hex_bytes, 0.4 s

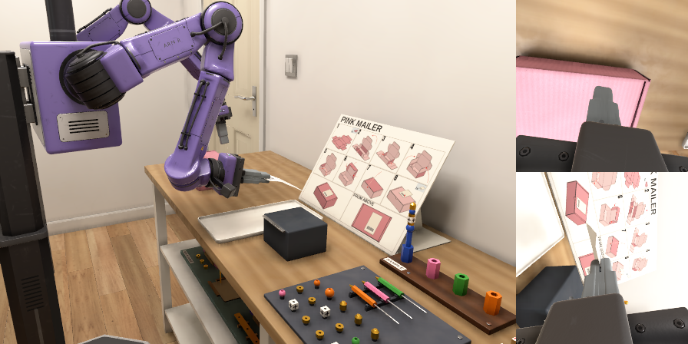R 15 320 979, 88 21 43, 19 -98 9, 0. L -122 332 1445, 20 98 -9, 43 -17 -89, 0. Base. Camera 474, 0 30 95, 100 0 0

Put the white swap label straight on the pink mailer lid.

B088388658467F67FDFFF800800800800800800FFF800800800
